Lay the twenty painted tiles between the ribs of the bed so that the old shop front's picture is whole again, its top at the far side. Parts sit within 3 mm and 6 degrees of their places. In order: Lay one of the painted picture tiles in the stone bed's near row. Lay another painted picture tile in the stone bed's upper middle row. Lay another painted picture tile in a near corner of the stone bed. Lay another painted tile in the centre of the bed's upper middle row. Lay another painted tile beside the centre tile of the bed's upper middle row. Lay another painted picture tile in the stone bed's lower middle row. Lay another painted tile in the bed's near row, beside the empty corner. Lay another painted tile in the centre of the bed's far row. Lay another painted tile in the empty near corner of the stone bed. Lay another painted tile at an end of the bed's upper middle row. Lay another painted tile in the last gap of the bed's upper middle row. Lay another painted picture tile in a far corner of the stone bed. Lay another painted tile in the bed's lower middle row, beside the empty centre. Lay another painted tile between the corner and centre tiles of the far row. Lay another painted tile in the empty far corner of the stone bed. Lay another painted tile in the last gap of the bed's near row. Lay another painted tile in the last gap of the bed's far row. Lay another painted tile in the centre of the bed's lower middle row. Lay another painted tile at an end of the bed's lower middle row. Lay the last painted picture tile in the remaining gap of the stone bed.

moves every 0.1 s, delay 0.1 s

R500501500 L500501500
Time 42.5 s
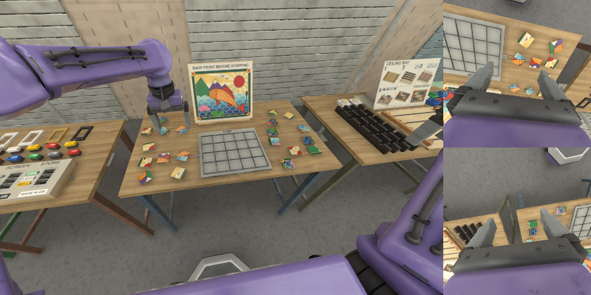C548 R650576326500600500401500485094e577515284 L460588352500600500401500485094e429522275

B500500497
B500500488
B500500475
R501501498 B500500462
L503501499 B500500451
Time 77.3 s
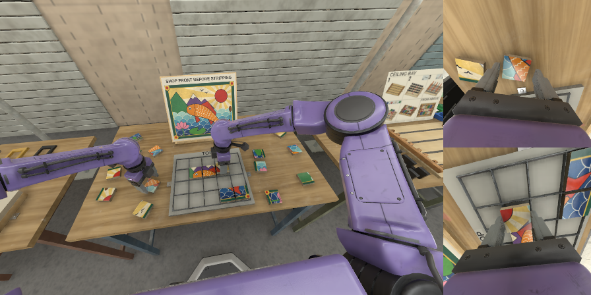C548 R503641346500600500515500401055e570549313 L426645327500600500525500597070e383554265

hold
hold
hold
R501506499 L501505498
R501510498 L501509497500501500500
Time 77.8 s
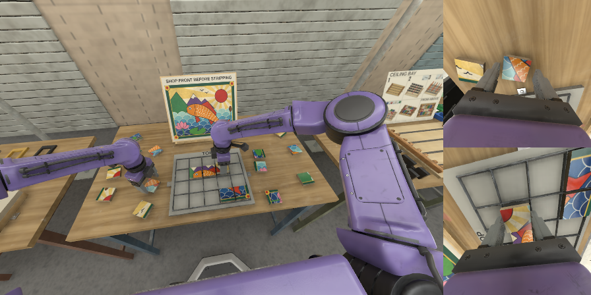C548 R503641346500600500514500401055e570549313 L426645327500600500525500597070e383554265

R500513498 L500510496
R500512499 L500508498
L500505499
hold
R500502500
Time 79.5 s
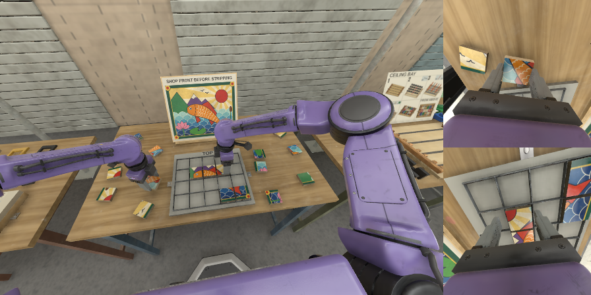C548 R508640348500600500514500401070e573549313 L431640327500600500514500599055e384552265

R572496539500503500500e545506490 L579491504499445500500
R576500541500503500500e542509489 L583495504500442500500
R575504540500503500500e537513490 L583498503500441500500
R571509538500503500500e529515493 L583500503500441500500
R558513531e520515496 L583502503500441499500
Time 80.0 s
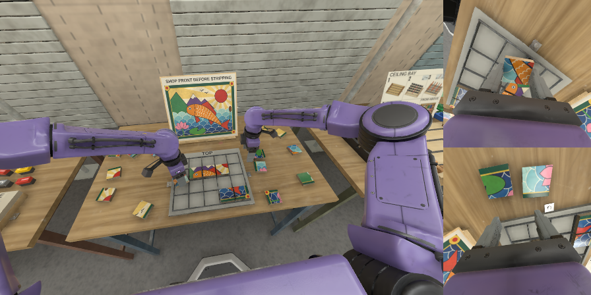C548 R537639364499600500510500401070e590552309 L463636328499600500439500579055e407539279

R542517522e512512498 L584503504501441499500
R523517512501501499500e505509500 L583505504501441499500
R510514505e501507502 L579506503501444499500
R502509501 L564507502500454499500
L546508502500467499500
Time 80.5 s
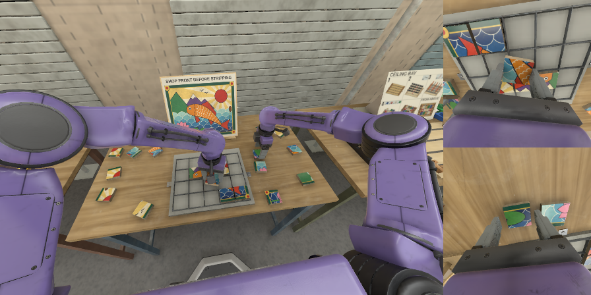C548 R551645372500600500508500400070e595558308 L497638330499600500400499508055e441534287

R499502500500500500500 L525509502500482499500
R499501500 L511510501
L503508501
L500505500
hold
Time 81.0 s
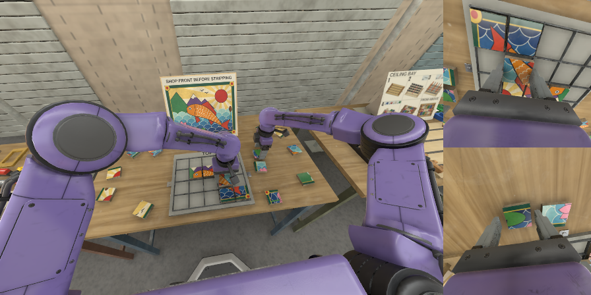C548 R551646372500600500508500400070e595558309 L506641330500600500401500486055e454537287

hold
R499505499 L499505500501499500500
R498509498 L499510501
R498511498 L499513501
R499509499 L500512501
R500506500 L500508500
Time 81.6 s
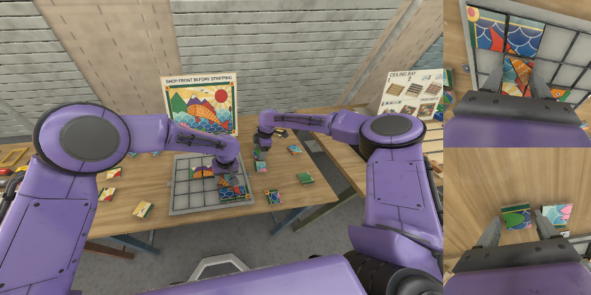C548 R550648372500600500508500400070e595559309 L506644331500600500401500485055e455538288

hold
hold
hold
R500501499500500500476 L500501500500500500515
hold
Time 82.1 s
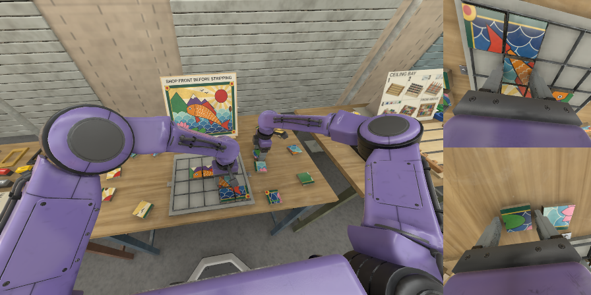C548 R550649372500600500508500400070e594560309 L506645331500600501401500485055e455539288

hold
hold
hold
hold
hold
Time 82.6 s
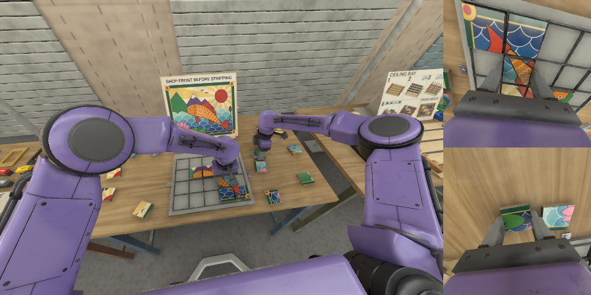C548 R551649371500600500508500400055e595559309 L506645331500600500401500485071e455539288

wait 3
R500490500 L500495500
R498480499500501500500 L498488499500502500500
R490472493500506500500 L488484495500509500500e481488496
R479471483500512500500 L474485490500519500500
R462477469500521500500 L451489483500534500500
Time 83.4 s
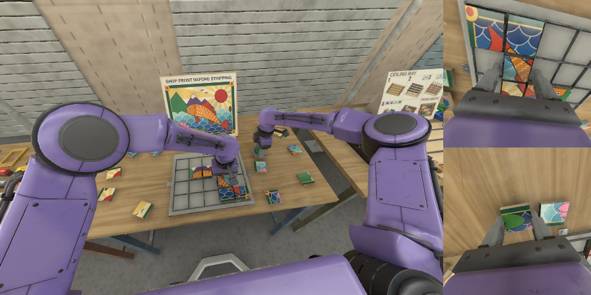C549 R550644371500600500507500400055e595557308 L505642330500600500401500488070e453537287

R447484458500530500500e484470496 L433492476500547500500
R438491450499535500500e474469499 L421494471500556500500
R435495447499538500500e466469499 L417496469500560500500e410497478
R435498446499538500500e459469499 L417499469500561501500e408506471
R435499445499538500500e452470497 L417501469500561501500e409514463
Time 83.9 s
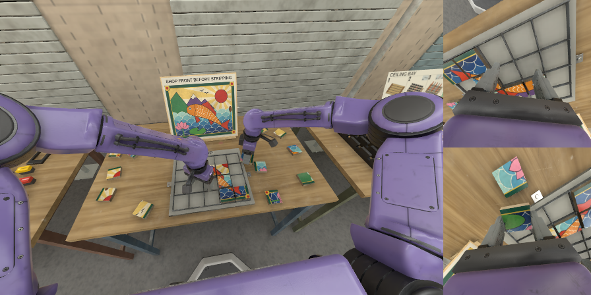C548 R530637355500600500466500406055e587545307 L479638321501600501413500550070e425532283

R435500446500538500500e446471495 L417503469500560501500e412521453
R435501446500538500500 L416504469499560501500e416528443
R435503446500539500500 L416507469500560501500e423537434
R435504446500538501500 L420510471500558501500e432543428
R435506446500538501500 L436515476500547501500e450542439
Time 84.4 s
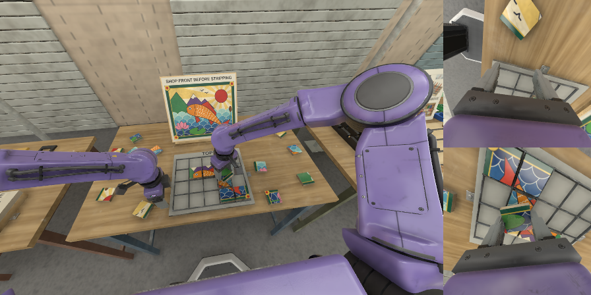C548 R503636332501600500422501438055e564533305 L444638308501600501483500599070e388541262

R438507449500536501500 L455518482499534502500e468535457
R450508458499530501500 L475518490499519502500e485521479
R465509471499521501500 L489515496
R480509484499512501500 L497510499
R491510493
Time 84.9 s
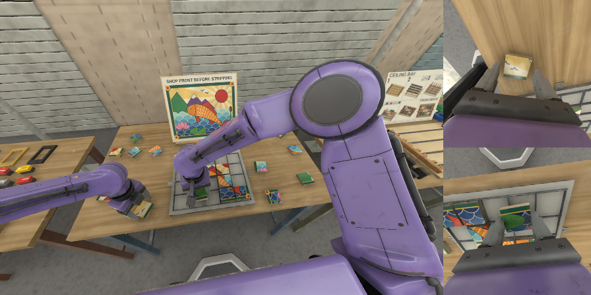C548 R480639313501600500402501481055e540529297 L426644302501600500530500595070e375554246

R497508498
hold
hold
hold
R501506500 L501506500
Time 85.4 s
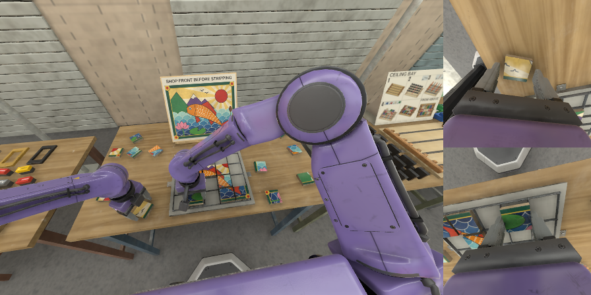C548 R477642311500600500401500485055e536530296 L426645301500600500530500595070e375554246

R501510500 L501510500
R501513500 L501511500
R501512500 L501509500
R501508500
R501504500501500500500 L500503500
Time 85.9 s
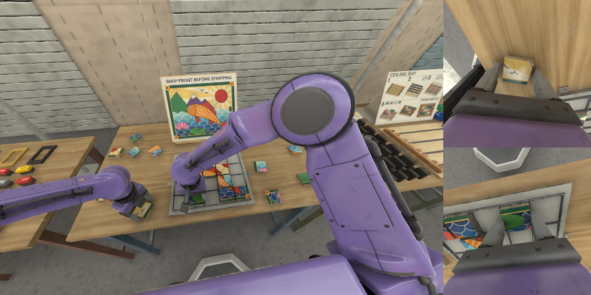C548 R477645311500600499401500485055e535532296 L426648301500600500530500595070e375555248

L500502500
R500501500
hold
R500501500500500500515 L500501500500500500476
R500501500
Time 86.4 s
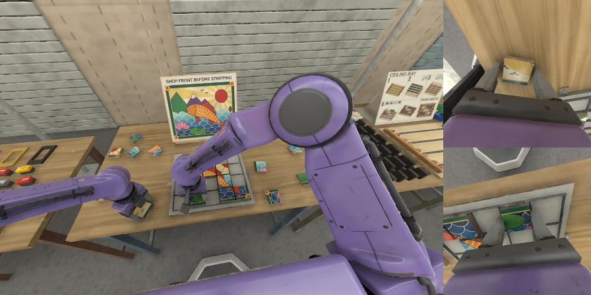C548 R477646311500600500401500485055e534532296 L426649301500600500530500595070e375555248

hold
hold
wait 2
R500494500 L501490500
R502488500 L502480501500498500500
R512484500 L510472508501491500500
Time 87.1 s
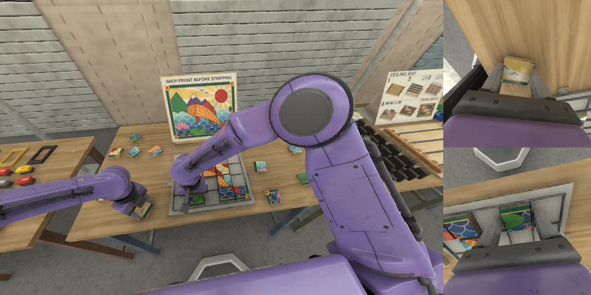C548 R477645311500600500401500485070e534531296 L426647301500600500530500595055e375555247

R526485500 L520472518500481500500
R548488502e540479497 L536477534500466500500e533465543
R566491504e552477497 L550484547499453500500e549462560
R578495505e560478495 L560491556500445500500e562467567
R582497504499501500500e562481491 L565495559500441499500e570474564
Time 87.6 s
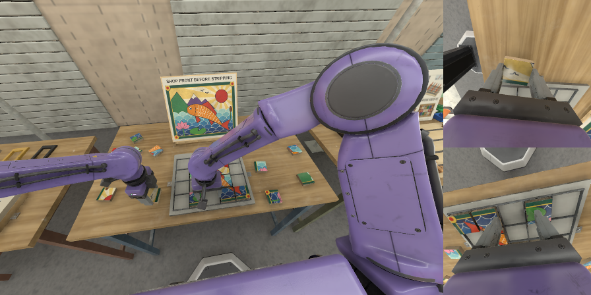C548 R494639312500600501401500485070e546524295 L438637313499600500489500599055e384544258

R583499503e563485488 L565498559501440499500e574483557
R582500502e563488485 L564500559501439499500e576491549
R582502502e563492482 L563502559501439500500e577499543
R583505503e562496479 L564504560501439500500e578508537
R582508503e561501477 L563506559501440500500e577518532
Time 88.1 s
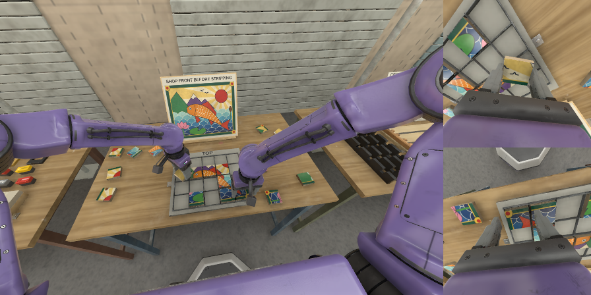C548 R528638314499600500401499486070e572518290 L464637338499600499417500555055e415537283

R579511503500501499500e556504477 L560507557501443500500e573526527
R563514501e542506483 L549507546502454499500
R546516501 L535508533502467499500
R525516500 L518510518502481499500
R511514501 L506511509
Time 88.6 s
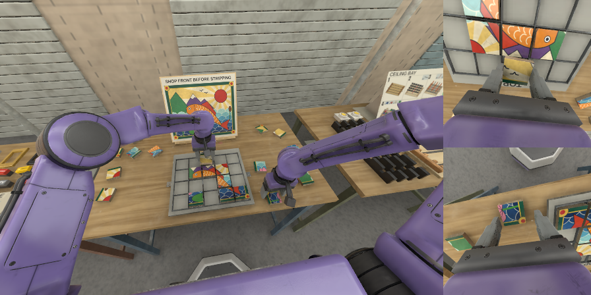C548 R554643314499600500401499487070e592520283 L485639357500600500400500490055e442547294

hold
hold
L499502500
hold
hold
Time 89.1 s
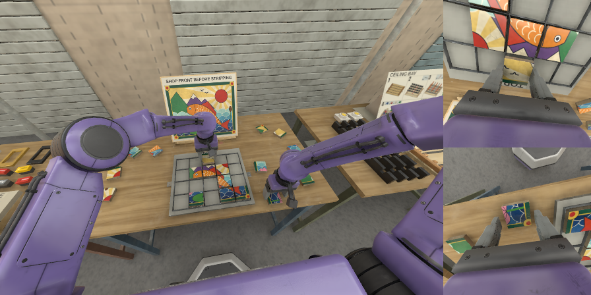C548 R556645315500600500401500487070e592521285 L486641358500600501401500485055e446550295

hold
hold
R499506499 L499506500
R499510498 L499510501499500500500
R499512498 L499513501
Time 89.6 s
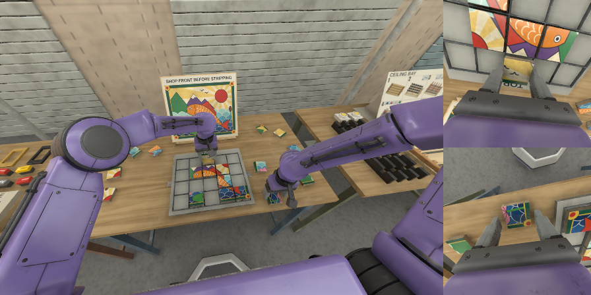C548 R556646315500600500401500487070e592521285 L486642359500600501401500485055e445550295

R500510500 L499512501
R500506500 L500508500
hold
hold
L500501500
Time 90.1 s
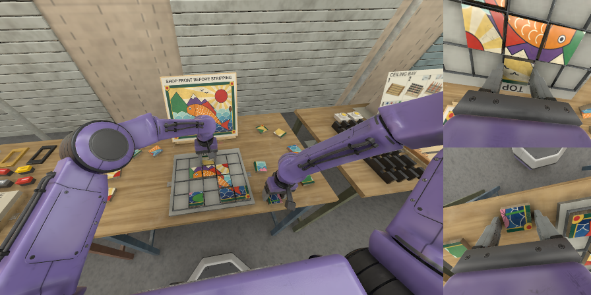C548 R556649314500600500401500487070e590522288 L486646359500600500401500485055e446553296

R500501500500499500476 L499501500500500500515
hold
L500501500
hold
hold
hold
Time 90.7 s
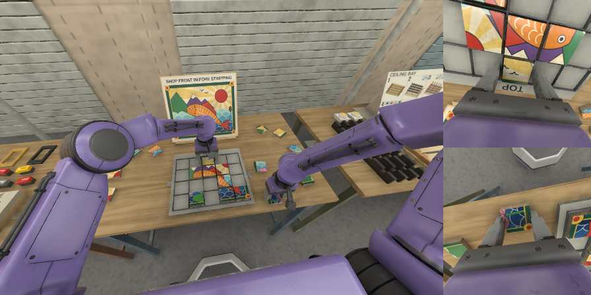C548 R556649314500600500401500486055e590522288 L486646359500600500401500485070e446553296

R499491500 L500495500
R498480500 L498488499500499500500
R489473499500495500500e514491478 L488484495500495500500
R477474498500489500500e508494485 L475485489500490500500
R458479497500480500500e494497500 L453488481500482500500
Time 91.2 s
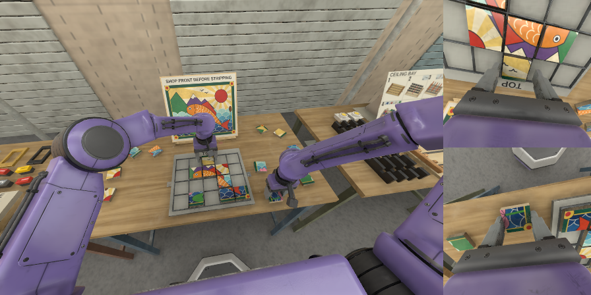C548 R554642314500600500401500484055e592521284 L484642358500600500402500483070e445550295

R442485497500473500500e481500513 L435492475500476500500
R431491496500468500500e471503523 L423495470500471500500
R427495496500466500500e465506527 L419497468500469500500
R427497495500465501500e461509528 L420498467499468500500
R427499495500464501500e459512528 L420498467499469500500
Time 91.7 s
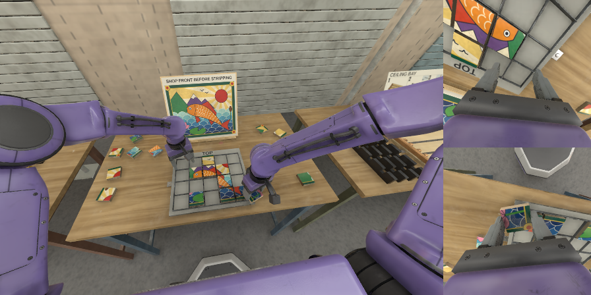C548 R530637313501600500416501446055e584521289 L457638347500600501414501448070e430536287

R427500494500465501500e458515526 L420500467499469500500
R426501495500465501500 L419501467499469501500
R426502495500465501500 L419502467499468501500
R426502495499465501500 L419502467499468501500e468489470
R426504495500465501500 L419503467500468500500
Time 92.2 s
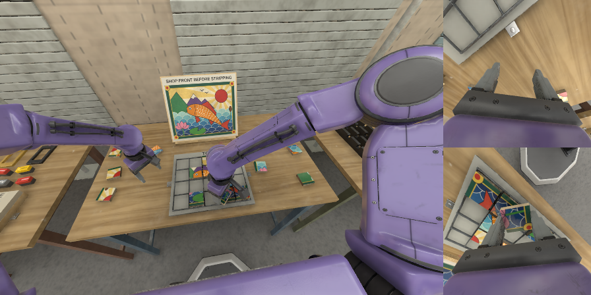C548 R500636311501600500453501412055e565527300 L423638333500600500446500416070e415527274

R426504495500465501500e452530515 L419505467500469500500
R427506496500465501500 L419507467499469501500
R430507496500466501500 L422509469499470501500
R444508497500473501500 L437512475499476501500
R460509498500481501500 L455515482500483501500
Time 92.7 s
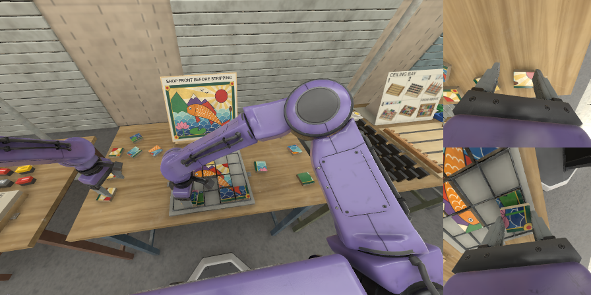C548 R470638309501600500502500400055e544540306 L390640320501600500488500401070e403526263

R478510499500489501500 L475515490500491501500
R491511500 L489513496
R498508501 L497509499
R500505501
hold
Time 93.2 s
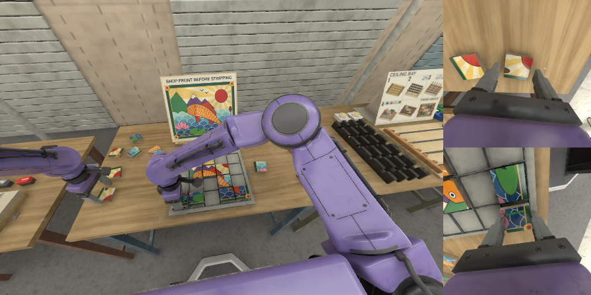C548 R462641308500600500515500401055e535546306 L381645316500600500499500400070e398529262

hold
hold
hold
R501506500 L501506500500499500500
R501510500e500505502 L502510500e497504502
R501513500e499507503 L502511500
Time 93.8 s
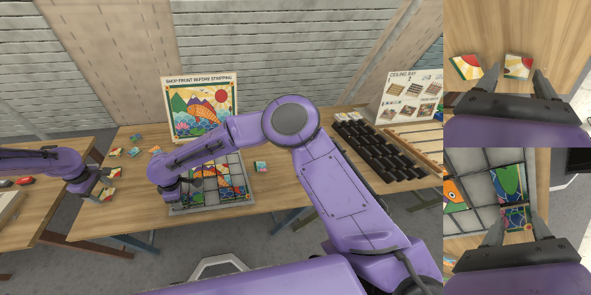C548 R462642308500600500515500401055e535546306 L381646316500600500499500400070e398529263

R500512501 L501509500
R500508500
hold
hold
hold
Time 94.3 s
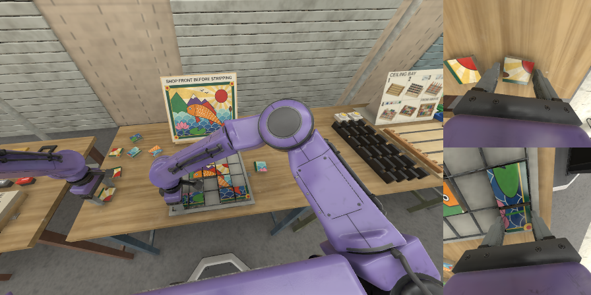C548 R462646308500600500515500401055e534549307 L382649316500600500500500400070e397531264

L500502500
R500501500500500500515 L500502500500500500476
hold
hold
hold
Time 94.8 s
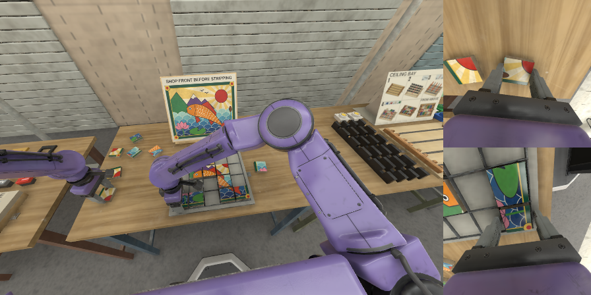C548 R462646308500600500515500401070e534549307 L382649316500600500500500400055e397531264

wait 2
R500494500 L500490500
R502488500 L502480500500501500500
R512484502501496500500 L512472503500507500500
R527485505501491500500 L527472505500516500500
R549489510500484500500e549487511 L549478511500530500500e513485494
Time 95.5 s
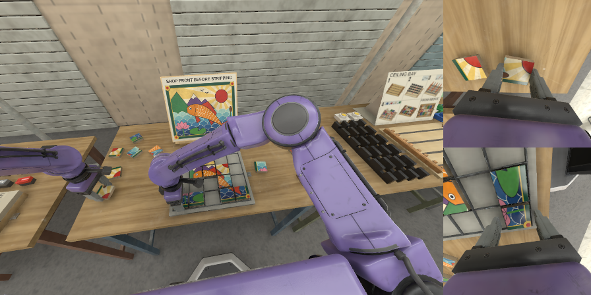C548 R464642309500600500517500401070e536547307 L384643317500600500496500400055e399528262

R567493514500478500500e567491513 L568485515500542500500e515489502
R579496516499473500500e580495511 L580492519499549500500e516495509
R584498517500471500500e584499505 L584495520500552500500e517499515
R585499516500471499500e587503498 L584497519500552500500e517502519
R584499516500471499500e587507490 L584498518500552499500e518505522
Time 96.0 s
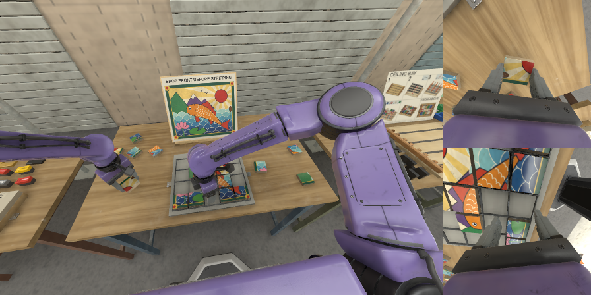C549 R492639315499600500549501413070e562543311 L412637323499600500438499421055e405524263

R584499516500472499500e586512482 L584499518500552499500e519508525
R584500516500471499500e585516473 L584500519500553499500e521512528
R585501517500471499500e582521465 L585500520500553499500e524515530
R585502516500471499500e578525458 L585501520500553499500e527518531
R584502516500471499500e572530451 L585501519500552499500e530521532
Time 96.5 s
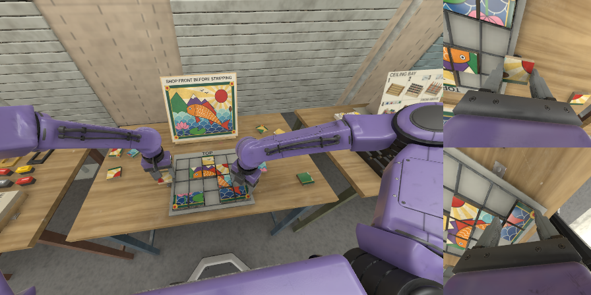C548 R527638322499600501580501440070e598549304 L447636332499600499401499486055e414528275

R584503516500471499500e564533446 L584502519501552499500e533524531
R584504516500471499500e555537443 L584502519501552499500e537528530
R585504516500471498500e546539442 L584503519501552499500e541532529
R585504516500471498500 L584503520500552499500
R585505517500472499500 L584504520500552499500
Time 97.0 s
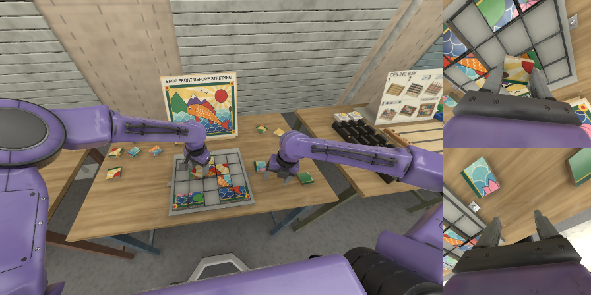C548 R562638329499600501597501478070e625563281 L482637340499600500419500559055e429538288

R584507517500472499500 L583505520500552499500
R581510516500473499500 L580506518501550499500
R566513512500478498500 L565507515501540499500
R548516508500484498500 L546508510501529499500e537532503
R527515505500491499500 L525510507501516499500
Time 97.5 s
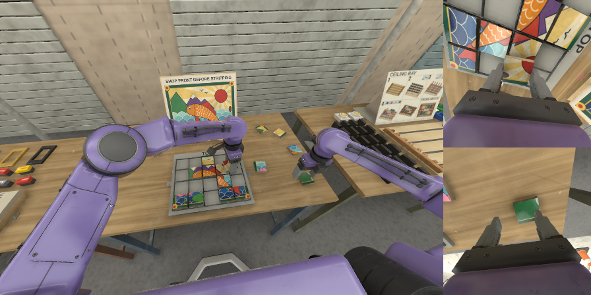C548 R593641335499600501599501515070e633577263 L514639347499600499476501597055e452556296

R512513503 L510511504
R503509501
L499505500
R500503500500500499500
L499501500
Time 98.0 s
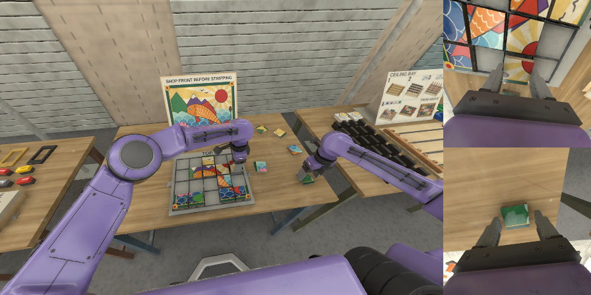C548 R598646336499600500598500520070e634579261 L519642348500600500485500599055e458563296

R500501500
hold
R499503499 L500503500
R498507498 L499508499
R497510497 L499512499
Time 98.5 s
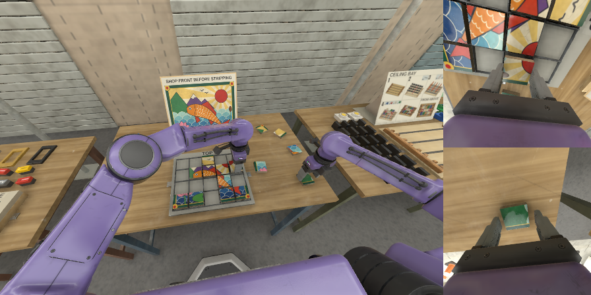C548 R598646336500600500598500520070e634579261 L519642349500600500485500599055e458563296

R498510498 L499513499
R498507499 L499510500
hold
hold
hold
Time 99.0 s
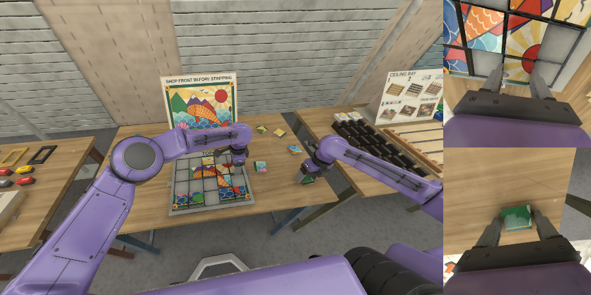C548 R597649336500600500598500520070e634579262 L518646348500600500485500599055e458564297

R500501500500500500476 L500501500500500500515
hold
hold
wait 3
R500491500 L500495500
R498480500 L498488500
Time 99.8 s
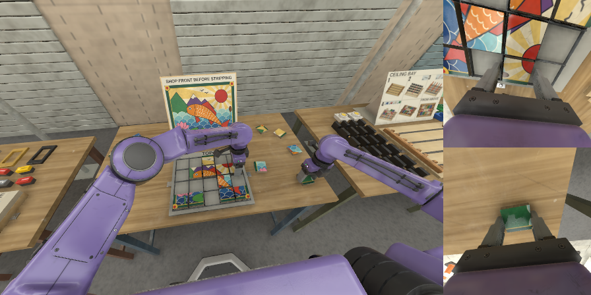C548 R597649336500600500598500520055e634579262 L518646348500600500485500599070e458564297

R489473498500504500500 L488484499
R476473494500508500500 L474485498
R457479490499515500500 L452489497500501500500e456477502
R440485487500520500500 L434493496e440476499
R429492484499524500500 L422496495499502500500e432478495
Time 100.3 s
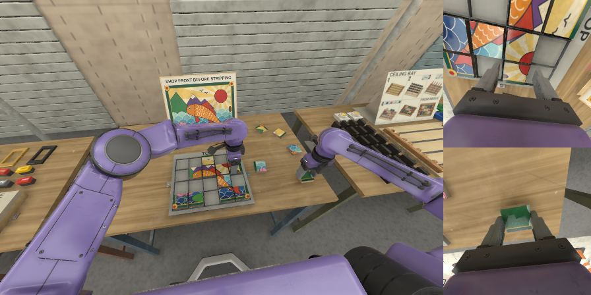C548 R591639334500600501599500513055e633578262 L511640348500600500485500599070e450558297

R425496483500525500500 L417497495499502500500e431481490
R424498482500526501500 L417498494e433484485
R425499482500526501500e472464548 L418498494500502500500e435488481
R425499481500526501500e464464550 L418499494e438492477
R424499482500526501500e456464551 L417500494500502501500e441495473
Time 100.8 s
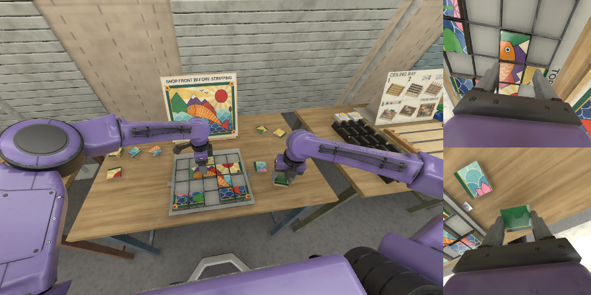C548 R561637327501600500597499477055e627564279 L479639346500600500488500599070e423551293

R424499482500526501500e448465550 L416501494499502501500e444499471
R424500482500526501500e440467547 L417501494e448502469
R424501482500526501500e434470543 L417501494499502501500e451504467
R424501482500526501500e429473537 L417502494e455507465
R424501483500526501500e425477530 L417502495500502500500
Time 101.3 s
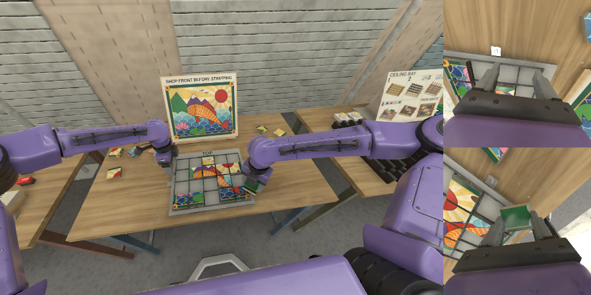C548 R530636320501600500582499443055e604550300 L444638343500600500491500600070e399551281

R424502482500526501500e423481523 L417503494
R423503483500526501500e422485517 L418503494500502500500
R423503483500526502500e422488510 L418503494
R423503483500526502500e423492503 L419503494500502501500
R424503482500526502500e425496497 L418504494
